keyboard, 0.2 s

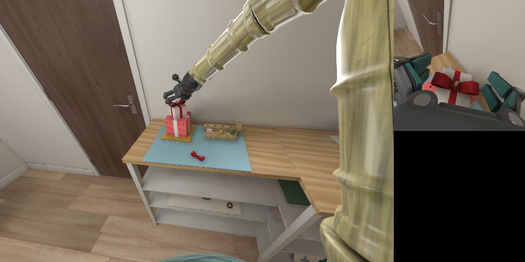R -123 292 744, -47 58 66, 82 1 58, 112. Camera 544, 0 58 81, 100 0 0

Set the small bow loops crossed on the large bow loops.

> d9 r7 s16 q1
